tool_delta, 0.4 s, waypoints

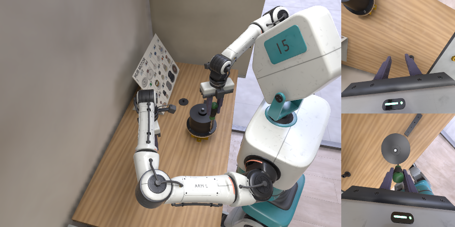R 161 812 719, 0 100 0, 97 0 24, 32. L -101 825 564, 0 100 0, 26 0 -96, 50. Base. Camera 1052, -3 75 66, 100 4 0

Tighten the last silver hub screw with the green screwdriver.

R502500500500500402468 L500500500500500500500 B500500500
